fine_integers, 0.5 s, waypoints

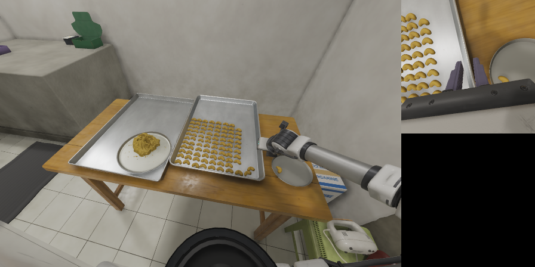R 768 -125 83, 59 4 -81, 6 -100 0, 21. Base. Camera 248 25 615, 68 22 -70, 30 -95 0
76821,-12542,8297,-29660,-832,-9709,2133,0,0,0

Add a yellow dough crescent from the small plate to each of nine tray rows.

68216,-18957,6675,-30522,7974,-9683,2133,-4,-3,0
